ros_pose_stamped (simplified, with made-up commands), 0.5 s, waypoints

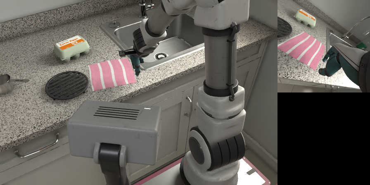R 745 -113 980, 2 0 -100, 96 -26 2, 17, tips 15 24 124, 15 69 125, 6 43 74, -10 40 66. Camera -6 271 1625, 65 -34 -68, -49 -87 -4
pose: {position: {x: 0.7452, y: -0.1129, z: 0.9803}, orientation: {x: 0.795, y: 0.607, z: 0.005, w: 0.006}}
gripper: {position: 0.0169}
thumb: {thumb_x: 0.0149, thumb_y: 0.0243, thumb_z: 0.1243}
index: {index_x: 0.0151, index_y: 0.0693, index_z: 0.1255}
middle: {middle_x: 0.0061, middle_y: 0.0433, middle_z: 0.0744}
ring: {ring_x: -0.0101, ring_y: 0.0401, ring_z: 0.0660}

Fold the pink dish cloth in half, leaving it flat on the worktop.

pose: {position: {x: 0.7577, y: -0.0988, z: 0.9251}, orientation: {x: 0.795, y: 0.607, z: 0.010, w: 0.014}}
gripper: {position: 0.0172}
thumb: {thumb_x: 0.0150, thumb_y: 0.0241, thumb_z: 0.1243}
index: {index_x: 0.0153, index_y: 0.0697, index_z: 0.1252}
middle: {middle_x: 0.0060, middle_y: 0.0433, middle_z: 0.0749}
ring: {ring_x: -0.0101, ring_y: 0.0400, ring_z: 0.0668}
